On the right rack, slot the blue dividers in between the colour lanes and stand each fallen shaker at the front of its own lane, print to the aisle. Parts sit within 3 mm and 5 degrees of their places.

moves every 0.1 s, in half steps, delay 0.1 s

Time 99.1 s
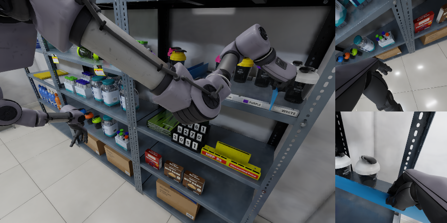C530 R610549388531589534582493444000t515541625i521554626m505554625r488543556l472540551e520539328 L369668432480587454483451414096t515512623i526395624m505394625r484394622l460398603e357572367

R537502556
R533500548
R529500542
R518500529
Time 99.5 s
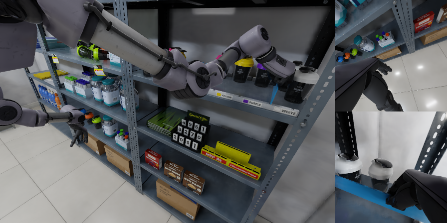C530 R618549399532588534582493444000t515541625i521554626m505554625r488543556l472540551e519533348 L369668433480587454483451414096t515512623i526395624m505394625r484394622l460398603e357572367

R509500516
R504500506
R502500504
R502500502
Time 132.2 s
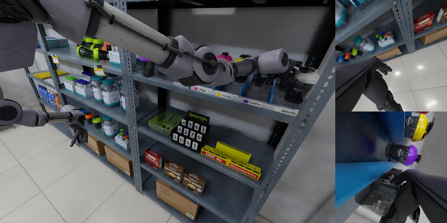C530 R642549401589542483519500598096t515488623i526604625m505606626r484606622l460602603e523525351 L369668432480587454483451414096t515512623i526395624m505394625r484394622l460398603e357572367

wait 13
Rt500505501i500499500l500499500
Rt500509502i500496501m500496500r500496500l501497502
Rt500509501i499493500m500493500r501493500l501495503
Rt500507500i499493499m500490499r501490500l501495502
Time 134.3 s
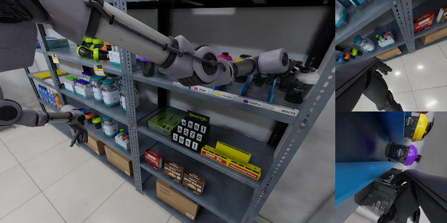C530 R642549401589542483519500598081t515497624i525593625m505593625r485597621l463591608e523525351 L369668432480587454483451414096t515512623i526395624m505394625r484394622l460398603e357572367

Rt500520501i499490501m500497500
Rr500497500
Rm500496500r500496501
R500494500t500516500i499491500m500495500l500499500
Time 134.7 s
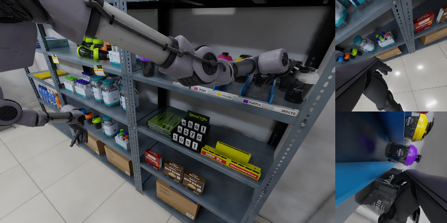C530 R642549401589542483519500598076t515501625i525592626m505593625r485599621l463589609e523525351 L369668432480587454483451414096t515512623i526395624m505394625r484394622l460398603e357572367

R500486500t501517500i499490500
R498472498t501518500l500499500
R496458496500498498500t501517500i499492500r500497501
R487460491500496494500t500514500i500493500m500497500
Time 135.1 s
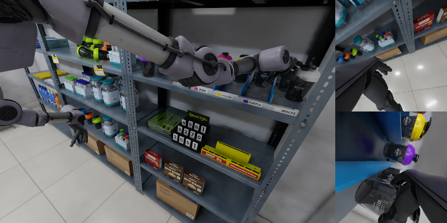C530 R641546400589542483519500598076t515501624i525591625m505593625r485598622l463587609e523525349 L369668432480587454483451414096t515512623i526395624m505394625r484394622l460398603e357572367

R475472483497494490500t500513501i500494501
R460484472495492488500t500511501i500495501m500498500r500498500
R452486463497490486500t500509501i500496501r500499500
R445492455495488490500t500511500i500494500m500497500
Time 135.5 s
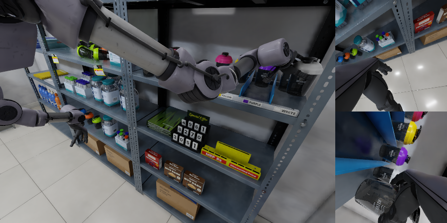C530 R636539397592536486515501599077t516501625i525592626m505593625r485599622l464587609e523533337 L369668433480587454483451414096t515512623i526395624m505394625r484394622l460398603e357572367

R443498451494488496500t500517500i499491500m500495500r500497500
R453502453498490506500t500521500i499489500m500494500
R471504458505496516500t500519500i499490501m500495500
R486514469507502516500t500515501i499492501m500496500r500496501
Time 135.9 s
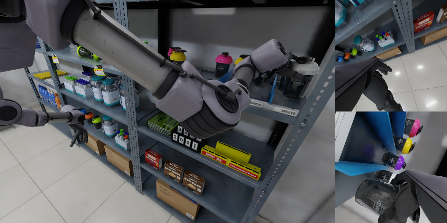C530 R624538387594533493507503600076t515501624i525591625m505593625r485599621l464587609e524534310 L369668432480587454483451414096t515512623i526395624m505394625r484394622l460398603e357572367

R493528482505502512500t501513501i500493501
R498532494502502508500m500497500
R502522498t501516500i499492500m500496500r500497500
R500514500t500521500i499489500m500495500
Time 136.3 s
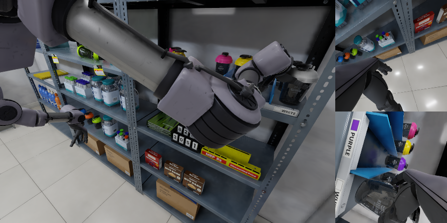C530 R622544383591542493508500600076t516501625i525591626m505593625r485598622l464587609e524531302 L369668432480587454483451414096t515512623i526395624m505394625r484394622l460398603e357572367

R500510500t500522500
Rt500520500r500496501
Rt500518500i499491500
Rt501517500
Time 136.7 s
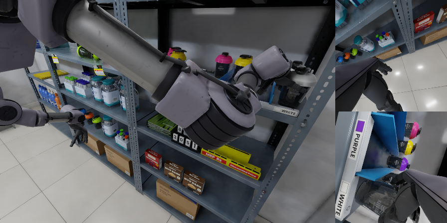C530 R622546383590542493508500600076t515501625i525591626m505593625r485599621l464587609e524532303 L369668432480587454483451414096t515512623i526395624m505394625r484394622l460398603e357572367

Rt501516500r500497500
R500500500t500515501i499492501m500496500
Rt500513501i500493501m500497500
Ri500494501
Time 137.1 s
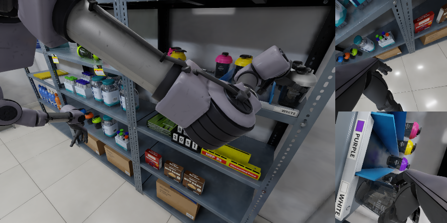C530 R622546383591542493508500600076t516501624i525591625m505593625r485599622l464587609e524532303 L369668432480587454483451414096t515512623i526395624m505394625r484394622l460398603e357572367

Rt500515500i500493500r500496501
Rt500522499i499489500m500495499
R500502500t501524499i499488500m500494499r500495501
R500506500t500521500r500496501
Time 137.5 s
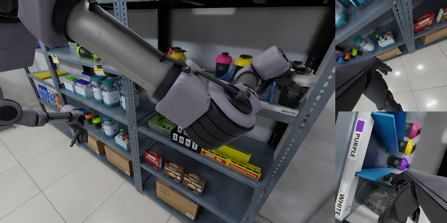C530 R622546383591542493508500600076t516501625i525591625m505593625r485599622l464587609e524533303 L369668432480587454483451414096t515512623i526395624m505394625r484394622l460398603e357572367

R500510500t500517500i499491500m500496500r500497501
R498514500t500513500i500493500m500497500
R498514500t500511500i500494500r500498500
R500512500t500509500i500495500m500498500r500499500
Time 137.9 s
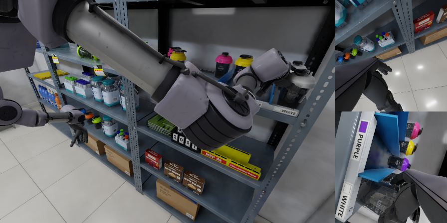C530 R622548383591542493508500600076t515501624i525592625m505593625r485599622l464587609e523534303 L369668432480587454483451414096t515512623i526395624m505394625r484394622l460398603e357572367

Rt500507501i500496501m500499500
Rt501506501i500497501
Rt501505501i500498501
Rt501507500i500496500m500498500
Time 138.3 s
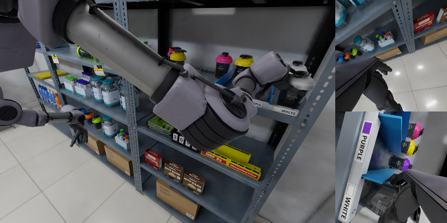C530 R622550383591542493508500600077t515500624i525592626m505593625r485599622l464587609e523534304 L369668432480587454483451414096t515512623i526395624m505394625r484394622l460398603e357572367

Rt501510501i500495500m500497500r500498500
Rt500504500i500498500m500499500r500499500
Rt500499500i500501500m500501500r500501500
Rl500501500
Rt500499500i500501500m500501500r500501500
Rt500499500i500501500m500501500r500501500l500502500
Rt500498500i500502500m500503500r500502500l500502500
Rt500495500i501506500m500506500r499506500l499505498
Rt500492500i501506501m500509500l498508497
R500500500t501491499i501510499m500509500l498510496
hold
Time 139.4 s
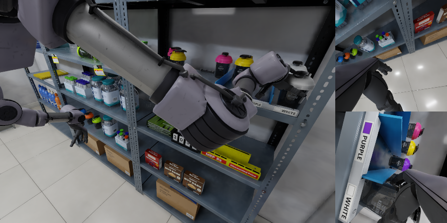C530 R622550383591542493508500600088t514495624i525598625m505599625r484604622l463590609e523535304 L369668432480587454483451414096t515512623i526395624m505394625r484394622l460398603e357572367

Rl498507496
hold
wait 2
R496498500
R490494501
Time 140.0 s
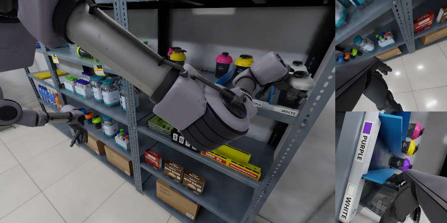C530 R622550383591542493508500600096t515487623i526605624m505606625r484606622l461599605e523535304 L369668432480587454483451414096t515512623i526395624m505394625r484394622l460398603e357572367

R478488501
R466482502
R462478502
R462478504
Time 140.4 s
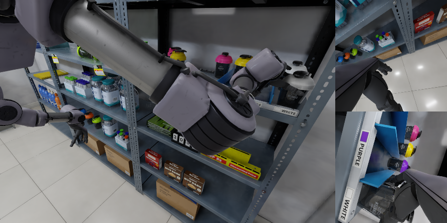C530 R618548383591542493508500600096t515487623i526605624m505606625r484606622l461599605e523532299 L369668432480587454483451414096t515512623i526395624m505394625r484394622l460398603e357572367

R470482504
R482490501
R492494500
R496498500
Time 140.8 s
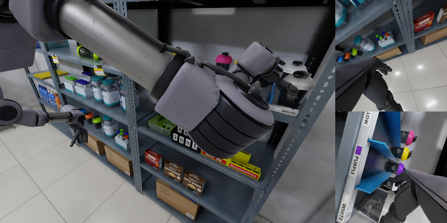C530 R611543384591542493508500600096t515487623i526605624m505606625r484606622l461599605e524528295 L369668432480587454483451414096t515512623i526395624m505394625r484394622l460398603e357572367

R496498500
hold
hold
hold
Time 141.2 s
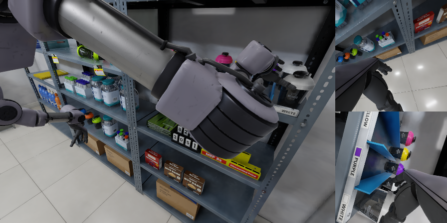C530 R610543384591542493508500600096t515487623i526605624m505606625r484606622l461599605e524527294 L369668432480587454483451414096t515512623i526395624m505394625r484394622l460398603e357572367

hold
R494494498
R480488501
R457486515498496500500
R430488530494488500500
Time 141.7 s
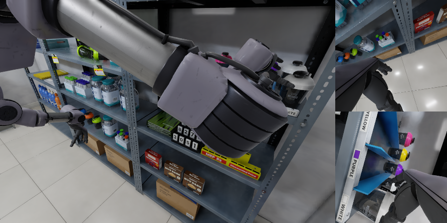C530 R607541384591542493508500600096t515487623i526605624m505606625r484606622l461599605e525525292 L369668432480587454483451414096t515512623i526395624m505394625r484394622l460398603e357572367

R408492543492480502500
R395496552490474503500
R391498556490468503500
R389500559492464504500
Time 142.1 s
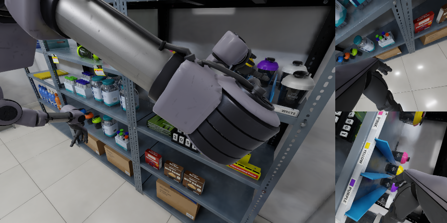C530 R586540395590542505491507599096t515487623i526605624m505606625r484606622l461599605e523528292 L369668432480587454483451414096t515512623i526395624m505394625r484394622l460398603e357572367

R389500559494460504500
R389500559498458502500
R401502552500462502500
R413502545500466502500
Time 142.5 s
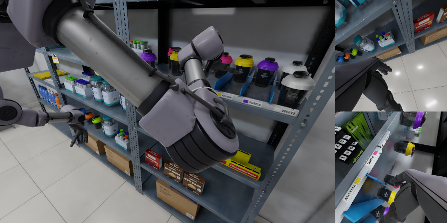C530 R562540408584544530462510592096t515487623i526605624m505606625r484606622l461599605e517540297 L369668432480587454483451414096t515512623i526395624m505394625r484394622l460398603e357572367

R440500532500474502500
R465500520500484502500
R484500509
hold
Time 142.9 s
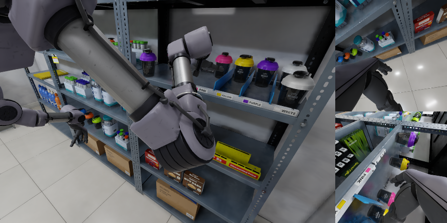C530 R550540415578545543448509585096t515487623i526605624m505606625r484606622l461599605e512547303 L369668432480587454483451414096t515512623i526395624m505394625r484394622l460398603e357572367

hold
hold
hold
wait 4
B500504498
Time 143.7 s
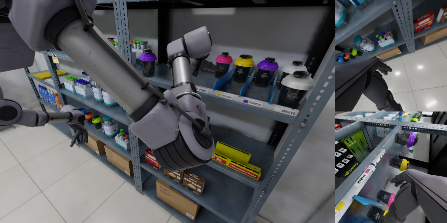C530 R550540415578545543448509585096t515487623i526605624m505606625r484606622l461599605e511548303 L369668432480587454483451414096t515512623i526395624m505394625r484394622l460398603e357572367

B501515493
R498502500 B503530485
B504543478
B505552474
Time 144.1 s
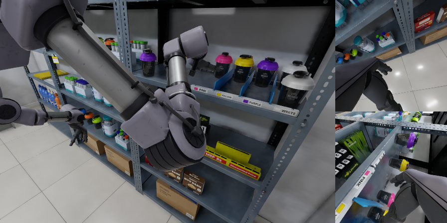C530 R546540414579545542449509586096t515487623i526605624m505606625r484606622l461599605e505548304 L366668436479587455481451415096t515512623i526395624m505394625r484394622l460398603e352572371

R500500500 B505555473
B505554473
B504549475
B503539480
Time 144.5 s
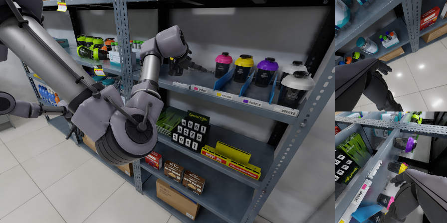C530 R532540414582545535457509590096t515487623i526605624m505606625r484606622l461599605e482547306 L354668450475587457475451417096t515512623i526395624m505394625r484394622l460398603e335572386

B502524488
hold
hold
hold
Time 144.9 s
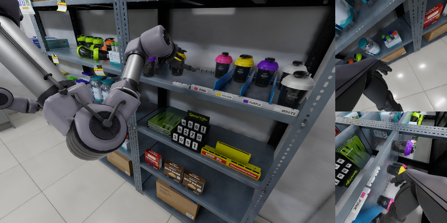C530 R524540414583545532460509591096t515487623i526605624m505606625r484606622l461599605e470548308 L348668458474587458471451418096t515512623i526395624m505394625r484394622l460398603e327572394

hold
hold
hold
R488500509500496500500
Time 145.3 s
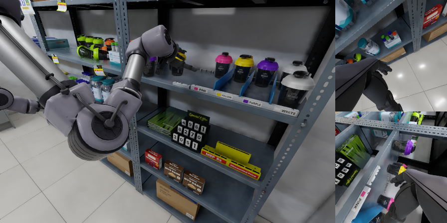C530 R525540413583545532460509591096t515487623i526605624m505606625r484606622l461599605e471548308 L349668457474587458471451418096t515512623i526395624m505394625r484394622l460398603e327572394

R473500518500488500500
R452502535502478498500
R433502548502468498500
R414502563504460496500
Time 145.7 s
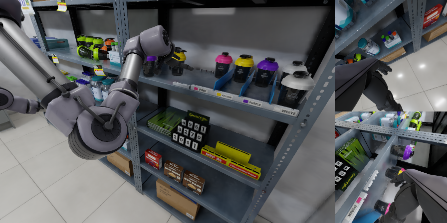C530 R519540418581545539452509587096t515487623i526605624m505606625r484606622l461599605e468551312 L349668457474587458471451418096t515512623i526395624m505394625r484394622l460398603e327572394

R408502568506456494500
R402502572508454494500
R406502574510454493500
R408502578514456495500
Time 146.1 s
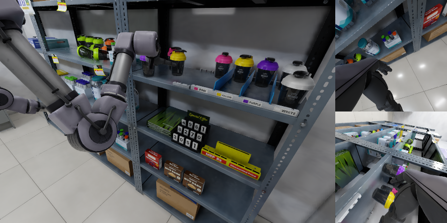C530 R498540433566539564428509568096t515487623i526605624m505606625r484606622l461599605e457562327 L348668457474587458471451418096t515512623i526395624m505394625r484394622l460398603e327572394

R411502579516458497500
R420502577516464501500
R436502570514474505500
R459502549510484505500
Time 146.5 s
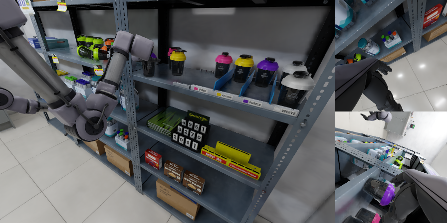C530 R478540451543529585410505544096t515487623i526605624m505606625r484606622l461599605e443567345 L348668457474587458471451418096t515512623i526395624m505394625r484394622l460398603e327572394

R476502529506490504500
R491500513
R496500506
R498502502
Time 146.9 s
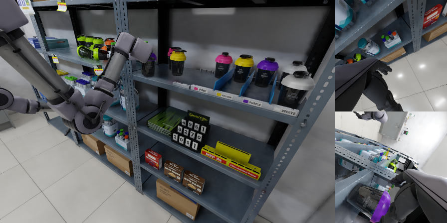C530 R472540459535525590407500537096t515487623i526605624m505606625r484606622l461599605e438567352 L348668457474587458471451418096t515512623i526395624m505394625r484394622l460398603e327572394

hold
R500500500
hold
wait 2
R502502506502498500500
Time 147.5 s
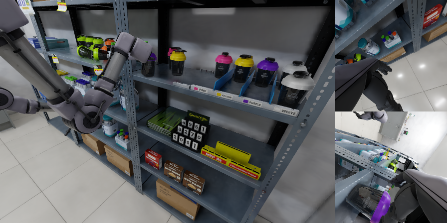C530 R471540459535525590407500537096t515487623i526605624m505606625r484606622l461599605e438567353 L348668457474587458471451418096t515512623i526395624m505394625r484394622l460398603e327572394

R505506514502494500500
R511512523500492500500
R516516533500490500500
R516520541500490500500
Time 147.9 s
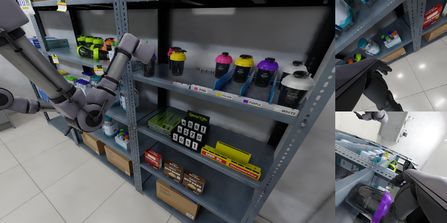C530 R472542462532525591406500533096t515487623i526605624m505606625r484606622l461599605e440566354 L348668457474587458471451418096t515512623i526395624m505394625r484394622l460398603e327572394

R517520543500490500500
R512520539
R512518533500498500500
R507512524
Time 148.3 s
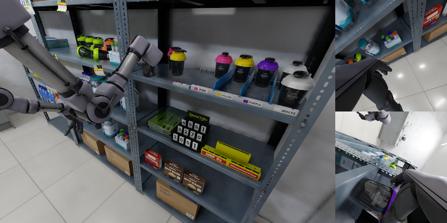C530 R476546472526525593404500527096t515487623i526605624m505606625r484606622l461599605e444562361 L349668457474587458471451418096t515512623i526395624m505394625r484394622l460398603e327572394

R505508516
R502504508
hold
R500500500
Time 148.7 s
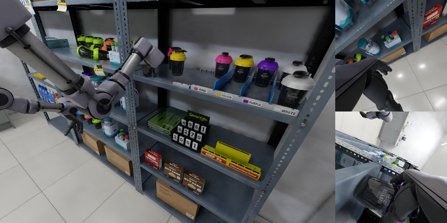C530 R477548476526525593404500526096t515487623i526605624m505606625r484606622l461599605e444561364 L348668457474587458471451418096t515512623i526395624m505394625r484394622l460398603e327572394

hold
Rt500502501i500498501m500498500r500498500l501497501
Rt500505501i500495501m500495500r500495500l501495503
Rt500508501i499492501m500491500r501492500l501495502
Rt500511501i499491500m500490500r501490500l501497501
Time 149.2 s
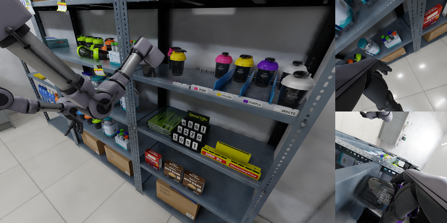C530 R477548476526525593404500527096t515489623i526603625m505604625r484604622l462594607e444561364 L348668457474587458471451418096t515512623i526395624m505394625r484394622l460398603e327572394

Ri500496500m500499500r500495500
Rt499499501i500496500r500499500
Rt499504501m500497500r500499500
Rt500517502i499489501m500493500r500497500
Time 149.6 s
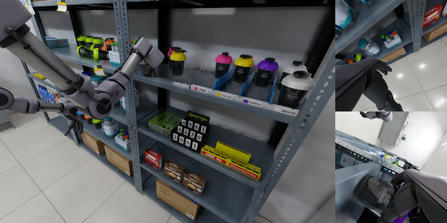C530 R477548476526525593404500526085t516497626i525595626m505600625r485597622l463592608e444561364 L348668457474587458471451418096t515512623i526395624m505394625r484394622l460398603e327572394

Rt501534501i499483501m500489500r500495501
Rt501536500i499482500m500488500r500495501
R500498500t501534499i499481500m500487500r500494501l500499501
R500490500r500495500
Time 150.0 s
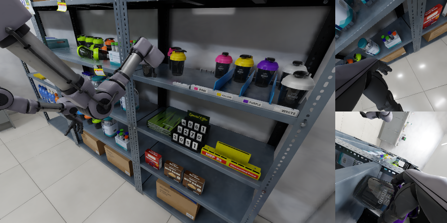C530 R477548476526525593404500526079t515501626i525592626m505598625r485596622l463592608e444561364 L348668457474587458471451418096t515512623i526395624m505394625r484394622l460398603e327572394

R500480500
R504468498t502533499
R512460493500500496500
R535460482499502490500
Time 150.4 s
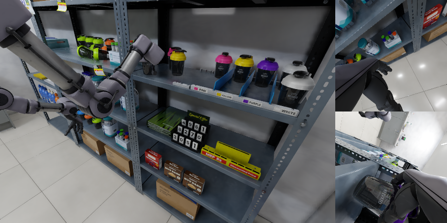C530 R477544475526525593404500527079t515501626i525591626m505598625r485596622l463589609e445560365 L348668457474587458471451418096t515512623i526395624m505394625r484394622l460398603e327572394

R560464468499504482500
R583468453499506476500
R597472444496506472500
R603476440496508470500
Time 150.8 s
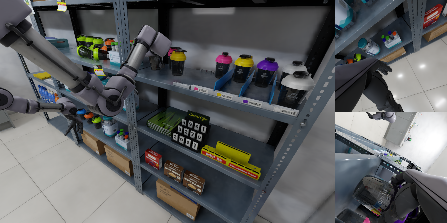C530 R489536469531522592405512529079t515501626i525591626m505598625r485596622l463589609e456557360 L348668457474587458471451418096t515512623i526395624m505394625r484394622l460398603e327572394

R603478442494510472500
R603480440492510474500
R603482440492510474500
R601484438493512478500
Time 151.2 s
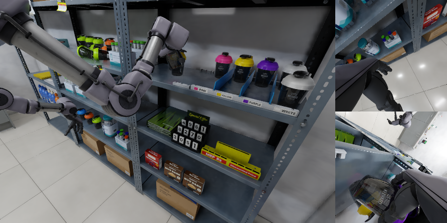C530 R513531455541518589412533534079t515501626i525591626m505598625r485596622l463589609e472549347 L348668457474587458471451418096t515512623i526395624m505394625r484394622l460398603e327572394

R602484436493512480500
R602484436495514480500
R602484436495514482500
R598488436495516486500
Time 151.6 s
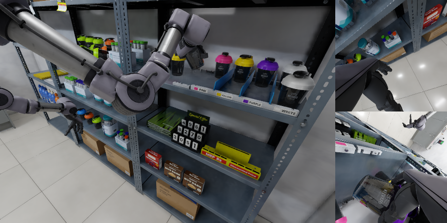C530 R536527441552515584422548539079t515501626i525591626m505598625r485596622l463589609e483539335 L348668457474587458471451418096t515512623i526395624m505394625r484394622l460398603e327572394

R598486436497516488500
R600488434499518490500
R598490434502520492500
R600494432504522496500
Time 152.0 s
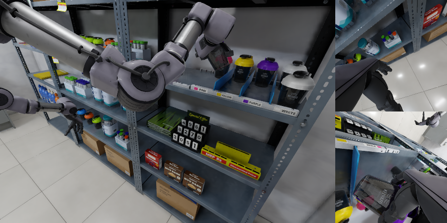C530 R558524427563512577432556547079t515501626i525592626m505598625r485596622l463589609e489530327 L348668457474587458471451418096t515512623i526395624m505394625r484394622l460398603e327572394

R596498434508524502500
R598504432513528509500
R594512434519530517500
R579524445526530527500t503533499i499482500r500494501
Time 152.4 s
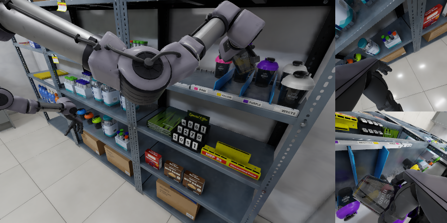C530 R580524411575509565441552562079t515501626i525591626m505598625r485596622l463589609e492523323 L348668457474587458471451418096t515512623i526395624m505394625r484394622l460398603e327572394

R564536456532530534500
R546544469534528538500
R533550480532526538500
R521554489526520533500
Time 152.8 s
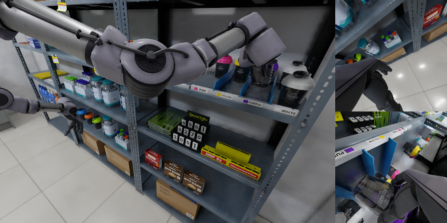C530 R595531400585516550448521583079t516501626i525592626m505598625r485595622l463589609e494521324 L348668457474587458471451418096t515512623i526395624m505394625r484394622l460398603e327572394

R514556491517514523500
R508542496509508512500t500533499r500496500
R502528500
R500514500
